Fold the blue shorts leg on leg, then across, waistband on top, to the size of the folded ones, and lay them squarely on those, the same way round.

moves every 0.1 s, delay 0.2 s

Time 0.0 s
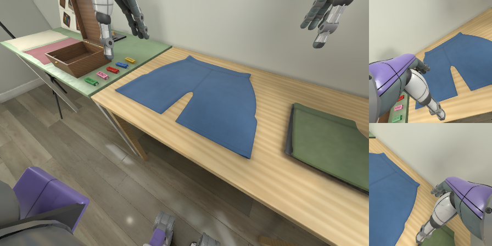C553 R570523329500600500539500592096t515488623i521606624m504606625r487607622e606507254 L474528330500600500461500408096t515512623i521394624m504394625r487393622e399517297 E523553

hold
E490500
E466500
E432499
E400499
E380498
E375498
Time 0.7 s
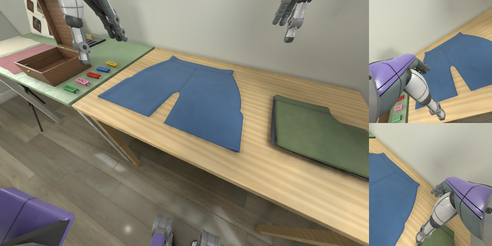C552 R554523338500600500523500597096t515488623i521606624m504606625r487607622e601507271 L458528323500600500477500403096t515512623i521394624m504394625r487393622e390517279 E513552

E389499
E419499
hold
hold
hold
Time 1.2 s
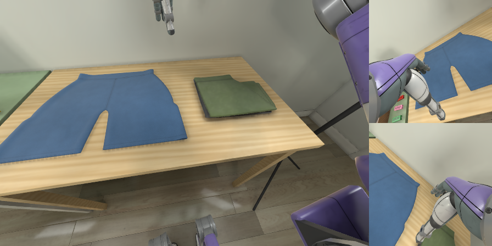C552 R489523348500600500466500594096t515488623i521606624m504606625r487607622e566507317 L418529284500600500534500406096t515512623i521394624m504394625r487393622e384517209 E480552

hold
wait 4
R498501499499499501500
R495503496497498502500
R491504494495497504500e500500500
R487505491493495507500e503498499
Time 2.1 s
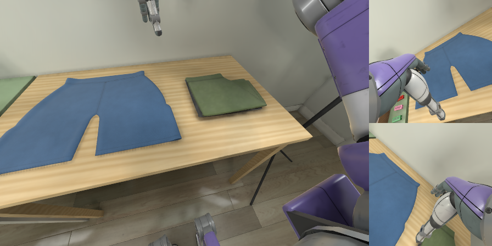C552 R485523347500600500462500592096t515488623i521606624m504606625r487607622e563507320 L416529280500600500537500407096t515512623i521394624m504394625r487393622e386517204 E478552

R484506487491494509500e505499499
R481506483488494511500e503501500
R478505480485494513500e503502500
R475503477483494516500e504502500
R473498475480495519500e504502500
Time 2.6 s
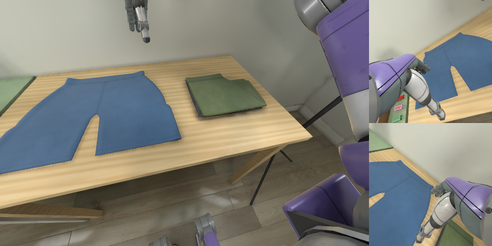C552 R477526341487598484453508588096t515488623i521606624m504606625r487607622e564507320 L416529280500600500537500407096t515512623i521394624m504394625r487393622e386517204 E478552

R473492474477496521500e505503500
R473485475474498523500e505503500
R474478479472501525500e508502499
R475470485469504527500e507501499
R479463495466507527500e508503499
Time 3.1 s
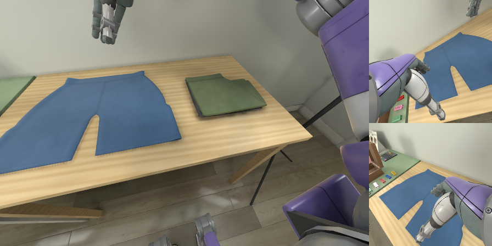C552 R461523326459575448441522578096t515488623i521606624m504606625r487607622e566508320 L416529280500600500537500407096t515512623i521394624m504394625r487393622e386517204 E478552

R483458509464511528500e506504500
R488456524462516528500e508503499
R496458540461520528500e508503499
R504464556460524527500e509505499
R513474571458528525500e509506499
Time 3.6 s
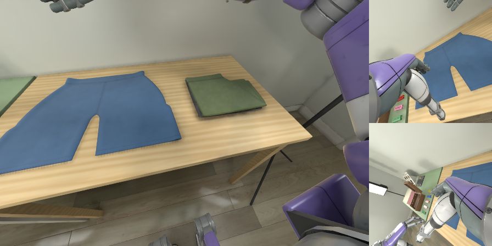C552 R449500326427504432438537569096t515488623i521606624m504606625r487607622e569509319 L416529280500600500537500407096t515512623i521394624m504394625r487393622e386517204 E478552

R523488581458531523500
R526506577459531519500e505502499
R519523563459529515500e496499501
R512534554455526515500e489501503
R512533551450522520500e484506505
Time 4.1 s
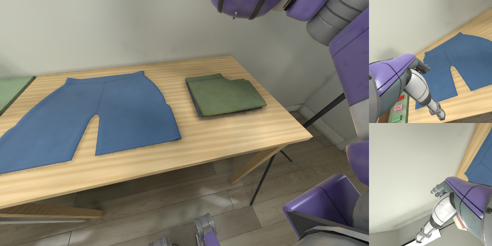C552 R457487365421439498450562561096t515488623i521606624m504606625r487607622e573511319 L416528280500600500537500407096t515512623i521394624m504394625r487393622e386517204 E478552

R517537554444521526500
R520543548444521529500
R520550537446522529500
R516554524448521527500
R511555511451520525500
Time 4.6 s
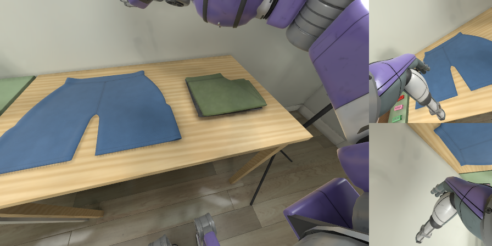C552 R468507397462456581437577512096t515488623i521606624m504606625r487607622e565515321 L416528280500600500537500407096t515512623i521394624m504394625r487393622e386517205 E478552

R507555502452520523500
R504551495454519522500e487508501
R501544490458518521500
R499537487462517520500
R497532485465515518500
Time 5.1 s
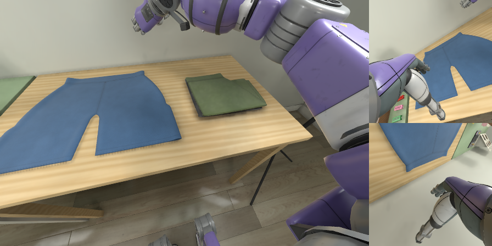C552 R475540403501535594408536488096t515488623i521606624m504606625r487607622e557522323 L416529280500600500537500407096t515512623i521394624m504394625r487393622e386517204 E478552

R496524485469514515500
R495519485473512513500e493504501
R495514487477510510500
R496510489482507508500
R496507492487505506500
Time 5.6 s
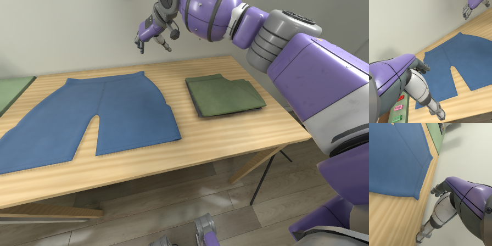C552 R474558394503584554400502504096t515488623i521606624m504606625r487607622e552527324 L416529280500600500537500407096t515512623i521394624m504394625r487393622e386517204 E478552

R498505495492503504500
hold
R501500500499501500500
hold
R500500500
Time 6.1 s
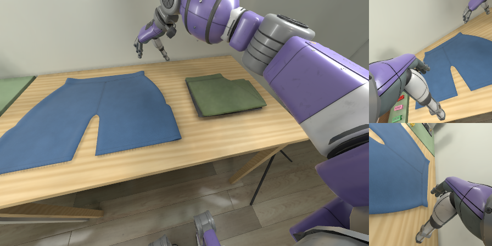C552 R472561389498594534401494513096t515488623i521606624m504606625r487607622e551528324 L416529280500600500537500407096t515512623i521394624m504394625r487393622e386517204 E478552

hold
B501501500
B503505502
B506509503
B508514505
B511518506
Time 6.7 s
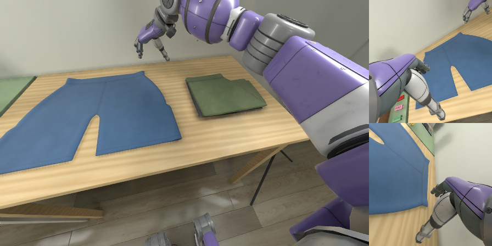C552 R472561389499594534401494513096t515488623i521606624m504606625r487607622e550528324 L416528280500600500537500407096t515512623i521394624m504394625r487393622e385517204 E478552

B513522508
B516525509
B518529510
B519532511
B520534512
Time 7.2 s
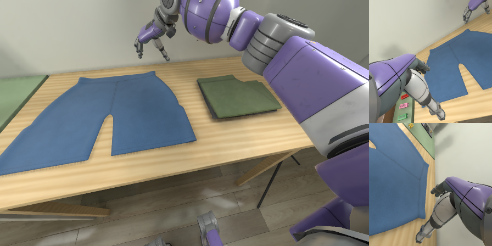C552 R472561389499594534401494513096t515488623i521606624m504606625r487607622e550528324 L416529280500600500537500407096t515512623i521394624m504394625r487393622e385517205 E478552

B522536512
B523537512
B523538513
B523538514
B523538514
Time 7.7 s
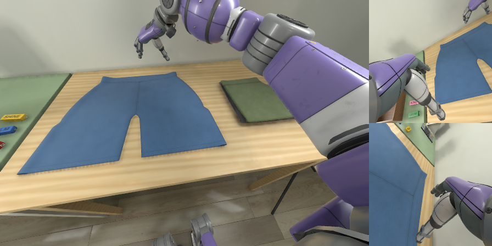C552 R472561389499594534401494513096t515488623i521606624m504606625r487607622e550528324 L416529280500600500537500407096t515512623i521394624m504394625r487393622e385517204 E478552

B523538513
B522537512
B521535512
B519532511
B518530510
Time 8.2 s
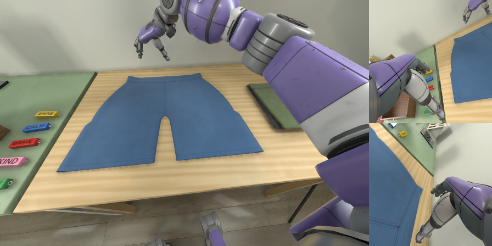C552 R472561389499594534401494513096t515488623i521606624m504606625r487607622e550528324 L416529280500600500537500407096t515512623i521394624m504394625r487393622e386517204 E478552

B516527509
B514523508
B512519507
B510515506
B507511504
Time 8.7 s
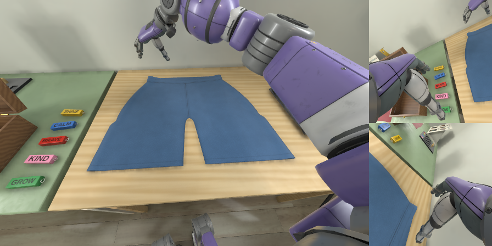C552 R472561389499594534401494513096t515488623i521606624m504606625r487607622e551528324 L416529280500600500537500407096t515512623i521394624m504394625r487393622e386517204 E478552

B504507502
hold
hold
hold
hold
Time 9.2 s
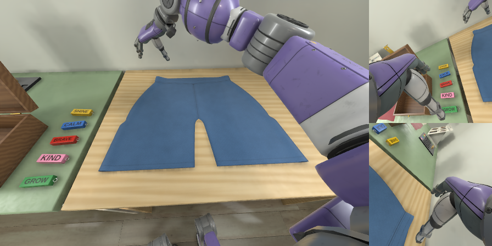C552 R472561389499594534401494513096t515488623i521606624m504606625r487607622e551528324 L416529280500600500537500407096t515512623i521394624m504394625r487393622e386517205 E478552

hold
R500503501t500503501i500497501m500497500r500497500 L504505501500507500500t500497501i500503501m500503500r500503500
R500505501t500508501i500492501m500491500r500491500 L508509503500513500500t500492501i500508501m500509500r500509500
R500506501t500512501i500489501m500488500r500488500 L509511504500516500500t500488501i500511501m500512500r500512500
R499506501499499500500t500512500i500488500m500488500r500488500 L509511504500516500500t500488500i500512500m500512500r500512500
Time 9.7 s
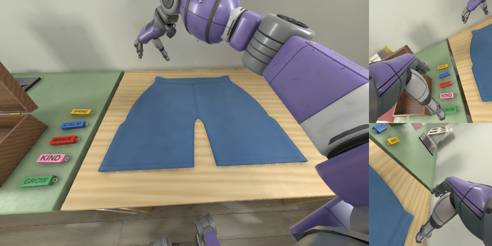C552 R472562389499594534401494513096t515488623i521605624m504606625r488606622e550528324 L417529280500600500533500406096t515511623i521395624m504394625r488394622e386518204 E478552

R500507501t500511500i500489500m500488500r500488500 L509511503500516500500t500489500i500511500m500512500r500512500
R500507501t500512500i500489500m500488500r500488500 L510511503500516500500t500488500i500511500m500512500r500512500
R500507502t500505500i500499500m500499500r500495500 L510511504500516499500t500487500i500511500m500512500r500512500
R499507502499500500500t500516499i500493500m500497500r500496500 L510511504500516499500t500496500i500501500m500501500r500505500
R499507502t500503500i500496500m500495500r500497500 L509511504500516500500t501486498i500507499m500503499r500504500
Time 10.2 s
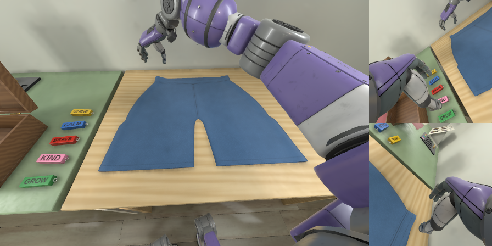C552 R472565390499594533401494512063t515507624i521586626m504586625r488586622e550530324 L422535282500600500505500400063t515493624i521414626m504414625r488414622e385521202 E478552

R500506501t500501500m500495500 L509511504501516500500t500498500i500504500m500504500r500503500
R500506501t500504500i500496500 L509511504501516500500t500499500i500504500
R500506501500499500500t500499500i500499500m500499500 L509511503500516500500t500496500i500504500m500501500
R500507502499499499500t500498500 L509511504500516500500t501482497i500510499m500503499
R500507502 L510512504500516499500t499502500i500499500m500501500
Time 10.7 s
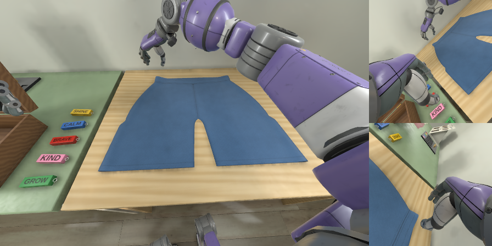C552 R472569391499595532401494512050t515515624i521580626m504581625r488581622e548532324 L427541284500600500475500403045t515482624i521423625m504422625r488422622e385523202 E478552

R499506501 L510511504500516499500t499508501i500496500
R499505501 L509511503500516500500e499501507
R500506501 L509511503500516500500e499500508
R500507501499499500500 L509511504500516500500
R500508501 L509511504500516500500
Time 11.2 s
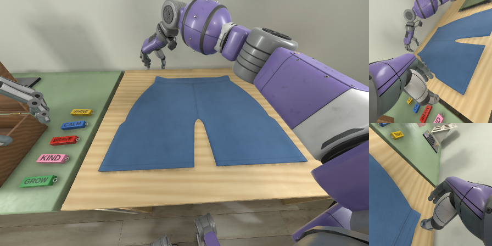C552 R472572392499595531401495512051t515514624i521580626m504580625r488581622e547533323 L432548286500600500447500415043t515482624i521424625m504423625r488423622e385525206 E478552

R500506502 L509511504500516500500
R500506502 L510511503500516500500
R500506501499500500500 L510512503500516500500
R500507501 L509514503500516500500
R500507501 L508516503500516500500
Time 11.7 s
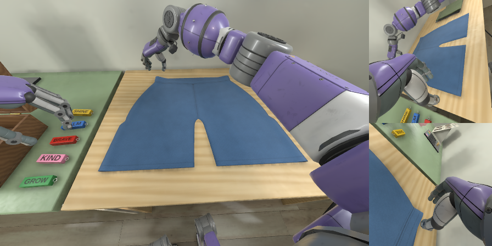C552 R472576392499595530401496511051t515514624i521580626m504580625r488581622e545535323 L437553288500600500424500435044t515483624i521423625m504423625r488423622e385527212 E478552

R500506501 L507521502500516500500
R499506502499499500500 L507523502500516500500
R499507502 L507524502500516500500e501506511
R500507501 L507524502500516500500
R500506501 L507524502500516500500
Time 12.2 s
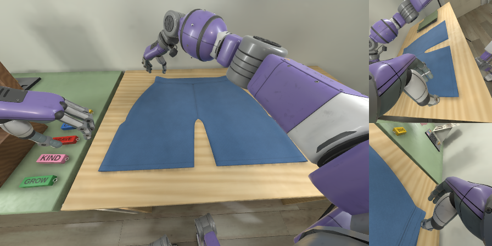C552 R471579393499596529401496510051t515514624i521580626m504580625r488581622e543536323 L441563290500600500408500461045t515483624i521423625m504423625r488423622e385531219 E478552

R500506501 L507524501500515500500
R499506501 L507525501500516500500
R500506502499499500500 L507524501500516500500
R500506502 L507524502500516500500
R500507501 L506522501500514501500
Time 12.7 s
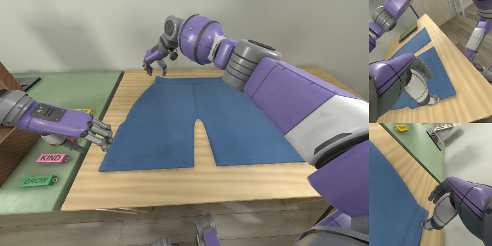C552 R471583393499596529401496510051t515514624i521580626m504580625r488581622e541538322 L445576290500600500401500490045t515483624i521423625m504423625r488423622e387536227 E478552

L504514501500509501500
hold
hold
hold
R500502500 L500501500
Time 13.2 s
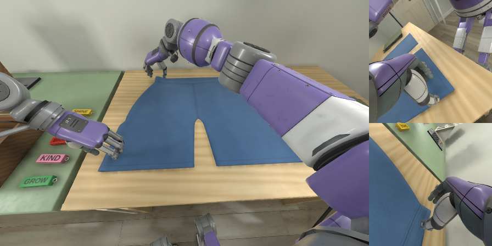C552 R471585394498596528400496509051t515514624i521580626m504580625r488581622e539539322 L448585291500600500401500510045t515483624i521423625m504423625r488423622e389540233 E478552

R501505500 L501504500
R501508500 L502507500
R500508501 L502508500
R500508501500500499500 L502507500
R500507500 L502507500501500499500
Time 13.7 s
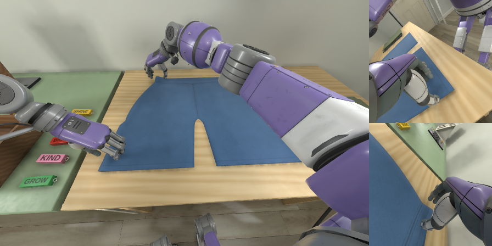C552 R472587394499596528401496509051t515514624i521580626m504580625r488581622e539540322 L448587291500600500400500510045t515483624i521423625m504423625r488423622e389541233 E478552

R500507500 L502506500
R500505500 L501504500
R500504500 L500503500
R500503500 L500503500
R500503499 L500503500
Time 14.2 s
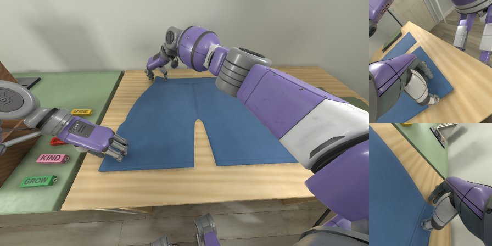C552 R472591394499596528400497509051t515514624i521580626m504580625r488581622e538541321 L449590291501600501400500510045t515483624i521423625m504423625r488423622e389543233 E478552

R500503500 L500503500
R500504500 L500503500
R500504500 L500503500
L500504500
hold
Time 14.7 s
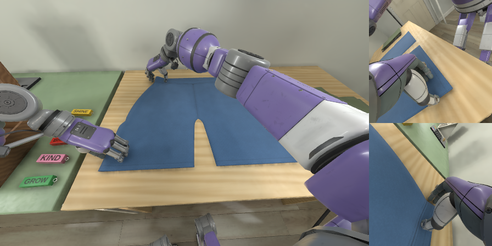C552 R471592394499596528400497509052t514513624i521580626m504580625r488581622e538542321 L449592291501600501400500510045t515483624i521423625m504423625r488423622e390543233 E478552

L500503501
R500504500
L500503500
R501504501 Li500499501m500499501
R501504501t502500501
Rt503500501
hold
Rt503500500 Lm500498500
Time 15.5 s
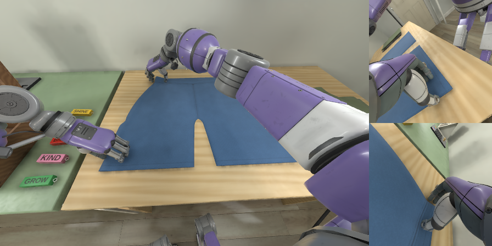C552 R471592394500596528400497509052t514513624i521580626m504580625r488581622e537542321 L449592291501600501400501510044t515483624i521424625m504424625r488423622e390544233 E478552

Li500498500
Rt501505500i500495500m500495500r500495500 Lt500495500i500505500m500504500r500505500
R502504501 L501503500
R503504500i500494500m500495500r500495500 L502503500t500495500m500505500r500505500
R503504500t501505500i500494500m500495500r500495500 Lt500495500i500506500m500505500r500505500
R503504500t501505500i500494500m500495500r500495500 L501503501i500506500m500505500r500505500
R503504501t501505500i500494500m500495500r500495500 L501503501t500495500i500506500m500505500r500505500
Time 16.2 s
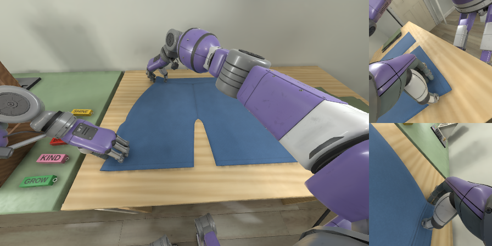C552 R472592394500596528400497509043t514516625i521574626m504575625r488576622e538542322 L450592291501600501400501510035t515479625i521428626m504428625r488428622e390544233 E478552

R503504501t501505500i500494500m500495500r500495500 L501503500t500495500i500506500m500505500r500505500
R503504501t501505500i500493500m500495500r500495500 L501503500t500495500i500506500m500505500r500505500
R503505501t501506500i500493500m500495500r500495500 L501504500t500495500i500507500m500505500r500505500
R503505500t501506500i500493500m500495500r500495500 L501504500t500495500i500507500m500505500r500505500
R503504500t501506500i500493500m500495500r500495500 L501503500t500495500m500506500r500505500
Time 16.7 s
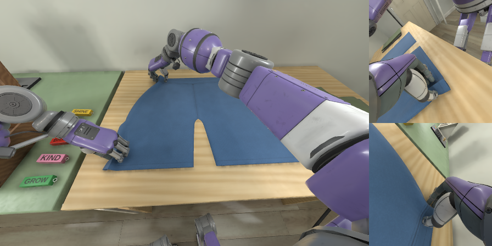C552 R473592394500596528400497509029t514521625i521565626m504567625r488567622e540543322 L451592291501600501400501510022t515472625i521435626m504435625r488437622e390544234 E478552

R503504501t501507500i500492499m500495500r500495500 Lt500494500i500502499m500506500r500505500
R503505501t501507500i500491499m500495500r500495500 L500504500t500494500m500506500r500505500
R503505500t501508499i500492499m500494499r500495500 L501503500t500494499m500506499r500505500
R503505500t501508499i500493499m500494499r500495500 L502503500t501493499m500501499r500505500
R503504501t501508500i500494499m500495500r500494500 Lt501493499r500506500
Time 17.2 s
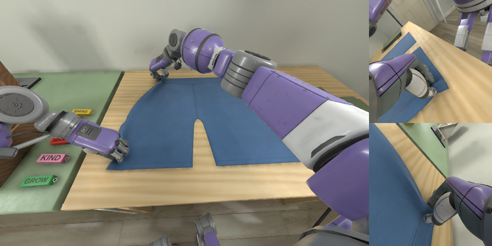C552 R474592394499596528400497509014t514527625i521554626m504559626r488559622e542543322 L452592291501600501400501510009t514465625i521440625m504442626r488445622e390544234 E478552

R503504500t501505500m500496501r500494500 L501503500t501495500r500506500
R503505500t501501499m500495500r500494500 Lt502487495i500506498m500506498r500498500
R503505501i500498499m500494499r500494500 Lt504474488i500514495m501510497r500497499
Rt502506499i499497499m500499499 Lt505465481i499519492m501513495
R502505501499501500500t503519496i499491497m500497498 Lt505467483
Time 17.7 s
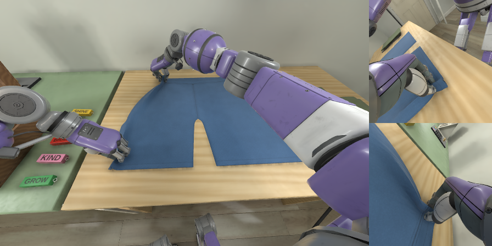C552 R476592394499596528400497509005t513530625i521549625m504551626r488550622e544543322 L453592291501600501400501510003t514460624i521441625m504442625r488449622e390544235 E478552

Rt504532489i498485493m500494496r500499499 Lt505468483
Rt506539482i497479489m501490494
R501505500t506538482m501489494
Ri497478489
hold
hold
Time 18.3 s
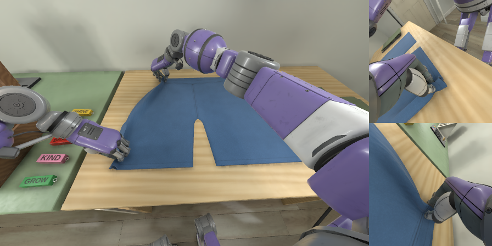C552 R476592394499596527401496510002t514533625i521550625m504552625r487548622e544543322 L453592291501600501400501510001t514458624i519443624m504443626r488448621e390544235 E478552

Rt506538482i497477488
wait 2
R503502500500499500500 L502498501499500501500
R505499500 L504493502498500502500
R507496500501499501500 L507489501
R507493500 L510486501499499501500
R507491500501499501500 L512483500500499501500
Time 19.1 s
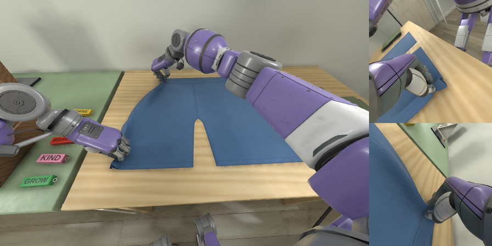C552 R477592393499596527400496509002t513533625i521549625m502552625r487548622e545543322 L454591291500600500400500510000t514458624i519443624m504443626r488448621e391544236 E478552

R507490500501499501500 L513482500500500502500
R509489501501499501500 L514481500
R509489501501499502500 L515480501500499501500
R509489500 L516481501500499501500
R510489500501499501500 L517481501500499502500
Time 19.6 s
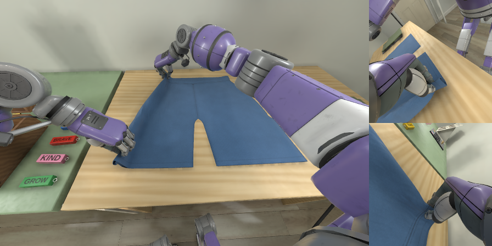C552 R481587393497596529400494507002t513533625i521549625m502552625r487548622e552543323 L460582291497600499400497509000t514458624i519443624m504443626r488448621e392540241 E478552

R511489501502499501500 L517481501e506488514
R510490500502499502500 L517482501500499501500e506487513
R509490500 L516483500500499501500
R509491500501499501500 L516484500500499502500
R509492501501499501500 L515485501
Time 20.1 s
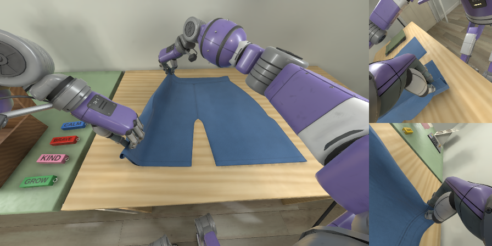C552 R486581394493595532401491506002t513533625i521549625m502552625r487548622e558542322 L469572292494600499400494507000t514458624i519443624m504443626r488448621e395535248 E478552

R508493500 L513487501
R507494500500499501500 L511489501500499501500
R505495500 L509491500
R503497500 L506495500
R501498501501500500500 L502498500
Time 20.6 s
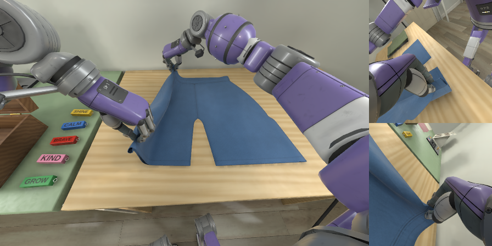C552 R490577394491594533401489504002t513533625i521549625m502552625r487548622e563541322 L476564292492600499401492506000t514458624i519443624m504443626r488448621e399531255 E478552

hold
R500501500
hold
hold
hold
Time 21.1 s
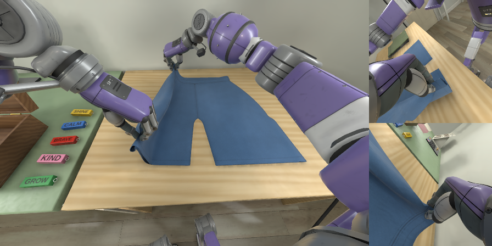C552 R491576394491594534401489504002t513533625i521549625m502552626r487548622e564541322 L478563292491600499401492506000t514458624i519443624m504443626r488448621e400530256 E478552

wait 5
R502496500500500501500 L504495501
R504492499 L508490501500500501500
R507491500500499501500 L512487501
R508492500501499501500m503488494 L514487500500500501500
R509492500501499501500 L515486500501499501500
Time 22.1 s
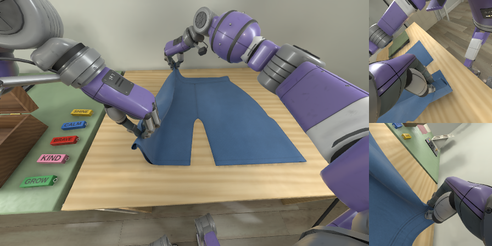C552 R492574394490594534401488503002t513533625i521549625m502552626r487548622e565541322 L480560292491600499401491506000t514458624i519443624m504443626r488448621e401528257 E478552

R510491500501499502500 L517485501501499502500e513484513
R511491501501499502500 L518484501500499502500e514482513
R511491501501498501500 L519484501
R512490500501498501500 L520483501500499502500
R512490500500499502500 L521483501
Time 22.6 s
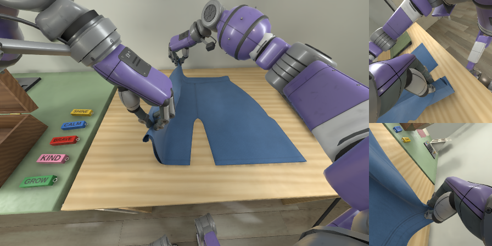C552 R497570394487593535401485501002t514534625i521549625m507552626r487547621e569540321 L489552293488599499401488504000t514458624i519443624m504443626r488448621e407521264 E478552

R513490501500499502500 L523482500500499502500
R513491501501498502500 L523483500500499502500
R513490500501498502500 L523483501500499502500
R514491500 L523483501500499502500
R513491501500499502500e508494498 L522485501501499502500e522481507
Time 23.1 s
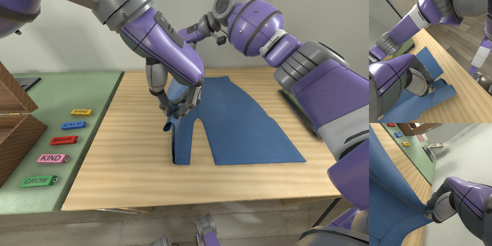C552 R504564394482592536402482498002t514534625i521549625m507552626r487547621e574539320 L500543293484599499401484503000t514458624i519443624m504443626r488448621e417513271 E478552

R513491501500498502500 L522486501501499502500
R513492501 L521487501500499502500
R511494500500499501500 L520488501500499502500
R511495501500499502500 L517490501
R510496500 L517492500500499501500
